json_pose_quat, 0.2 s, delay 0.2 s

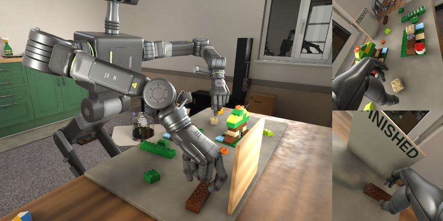R 690 -297 805, 0 0 -100, 100 10 0, 41, tips 15 19 124, 24 75 125, 6 75 125, -10 40 66, -21 39 59. L 498 190 817, 0 0 -100, -59 81 0, 57, tips 15 -3 125, 19 -93 126, 5 -57 109, -10 -40 66, -21 -39 59. Base. Camera 880 -691 1117, -57 76 -31, 80 60 1
{"right": {"position": [0.690, -0.297, 0.805], "rotation": [0.000, -0.672, -0.740, 0.001], "gripper": 0.041, "thumb": [0.015, 0.019, 0.124], "index": [0.024, 0.075, 0.125], "middle": [0.006, 0.075, 0.125], "ring": [-0.010, 0.040, 0.066], "little": [-0.021, 0.039, 0.059]}, "left": {"position": [0.498, 0.190, 0.817], "rotation": [0.000, -0.308, 0.951, 0.002], "gripper": 0.057, "thumb": [0.015, -0.003, 0.125], "index": [0.019, -0.093, 0.126], "middle": [0.005, -0.057, 0.109], "ring": [-0.010, -0.040, 0.066], "little": [-0.021, -0.039, 0.059]}, "base": [0.000, 0.000, 0.000]}

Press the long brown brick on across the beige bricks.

{"right": {"position": [0.690, -0.296, 0.805], "little": [-0.021, 0.039, 0.060]}, "left": {"gripper": 0.096, "thumb": [0.015, 0.013, 0.123], "index": [0.024, -0.106, 0.124], "middle": [0.007, -0.106, 0.125], "ring": [-0.010, -0.041, 0.066]}}
